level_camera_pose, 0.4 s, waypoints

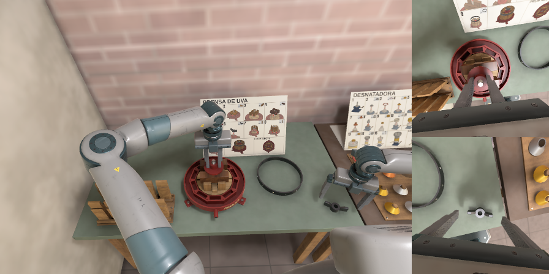R 498 854 460, 0 100 0, 93 0 -37, 128. L -3 735 568, 0 100 0, 100 0 2, 36. Base. Camera 925, -3 71 70, 100 5 0
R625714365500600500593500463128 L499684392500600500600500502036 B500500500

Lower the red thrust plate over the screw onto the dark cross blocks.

L499685392500600500600500502025
